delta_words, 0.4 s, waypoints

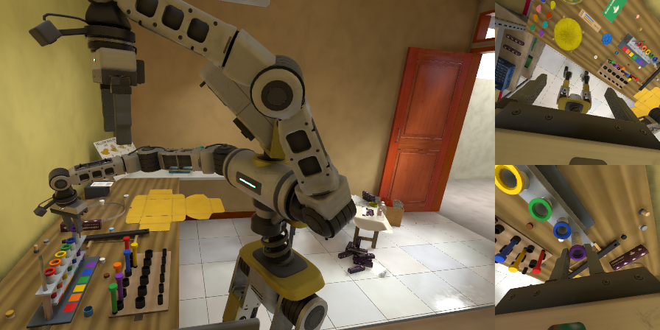R -593 531 901, -1 98 22, -97 -6 22, 29. L -212 82 454, 0 100 0, -56 0 83, 110. Base. Camera 693, 2 27 96, 100 -7 0

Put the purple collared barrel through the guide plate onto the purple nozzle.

R left 3 down 36 away 1 tipnear 1 tipright 2 close 10 L right 0 B500500500
